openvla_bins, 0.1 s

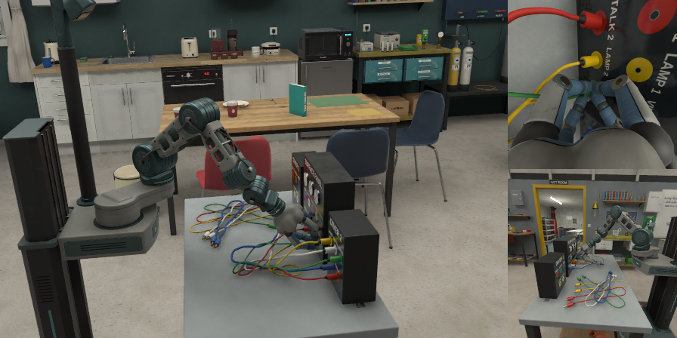R 189 224 1638, 70 61 37, 62 -27 -74, 0, tips 0 -12 154, 9 0 153, 0 7 152, -25 0 159. Base. Camera 862, -3 -94 -35

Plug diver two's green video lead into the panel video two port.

129 128 129 127 135 130 0 128 128 128 128 128 128 128 128 128 128 128 127 128 128 128
